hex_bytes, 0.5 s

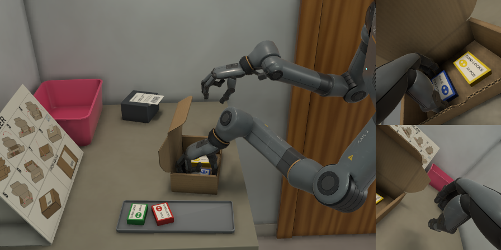R 75 633 1292, -35 94 3, -93 -35 6, 39, tips 16 19 124, 26 75 125, 6 74 125, -13 40 66. L 13 773 1055, 0 100 1, 99 0 -12, 78, tips 16 1 124, 28 -93 125, 6 -94 125, -13 -40 66. Base. Camera 1577, -1 50 87, 100 3 0

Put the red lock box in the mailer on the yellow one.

8008008008008008009808008008008008008008008008008008008006FA8434988447F28DA2397FE8178007FB7DC8008007D8800800800800800800800
